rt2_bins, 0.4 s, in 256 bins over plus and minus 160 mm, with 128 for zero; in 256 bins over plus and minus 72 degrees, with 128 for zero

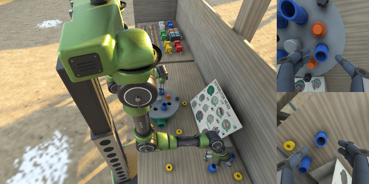R 477 -356 918, 0 0 -100, -72 70 0, 79, tips 0 -49 145, 12 48 147, -12 48 147. L 386 277 977, -2 -5 -100, 48 87 -5, 64, tips 0 41 145, 12 -41 147, -12 -40 146. Base. Camera 16 -561 1888, 13 68 -72, 96 -26 -7

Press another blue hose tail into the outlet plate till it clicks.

0 128 128 128 128 128 128 94 128 128 128 128 128 128 128 128 128 112 202 134 132 127 128 93 128 128 129 128 128 128 128 128 128 128 128 128
